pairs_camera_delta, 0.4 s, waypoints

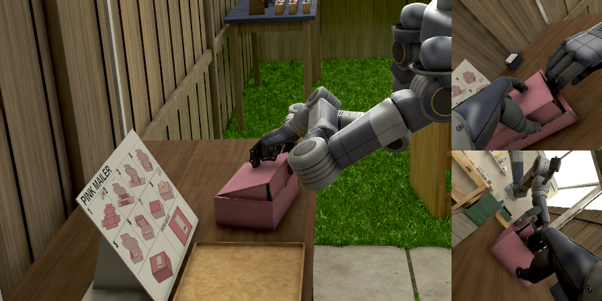R 156 41 1961, -36 88 -30, -12 -36 -92, 51, tips 15 14 124, 21 82 125, 4 80 125, -13 80 122, -28 82 109. L 133 43 1851, -6 91 40, 93 20 -30, 83, tips 17 -2 125, 24 -98 125, 6 -100 125, -10 -40 66, -22 -39 60. Base. Camera 1595, -7 -93 -36

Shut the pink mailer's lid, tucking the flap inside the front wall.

R: position x=-1 y=+0 z=+1 rotation rx=+0.0 ry=+0.0 rz=-0.1 grip=-20 thumb thumb_x=+0 thumb_y=+0 thumb_z=+0 index index_x=+0 index_y=-33 index_z=-8 middle middle_x=+0 middle_y=+0 middle_z=+0 ring ring_x=+0 ring_y=+0 ring_z=+0 little little_x=+0 little_y=+0 little_z=+0 | L: position x=-1 y=+1 z=+1 rotation rx=-0.2 ry=+0.2 rz=-0.3 grip=-6 thumb thumb_x=-1 thumb_y=+1 thumb_z=+0 index index_x=-1 index_y=+6 index_z=+2 middle middle_x=+0 middle_y=+9 middle_z=+0 ring ring_x=+0 ring_y=+0 ring_z=+0 little little_x=+0 little_y=+1 little_z=+0 | base forward=+0 left=+0 turn_left=+0.0
